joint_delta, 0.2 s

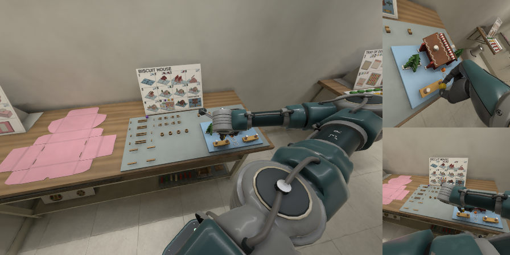R joints 83 104 -106 138 43 -94 124, 280 -442 119, 0 1 -100, 9 -100 -1, 6, tips 15 30 124, 16 58 126, 6 45 66, -10 42 58, -22 41 53. Torso joints 709. Base. Head -43 49. Camera 108 -59 628, 48 -45 -75, -68 -73 0

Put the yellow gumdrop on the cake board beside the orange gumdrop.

R501528501465522486534494t501508498i501492498m500500500r500499500l500500500 E500500
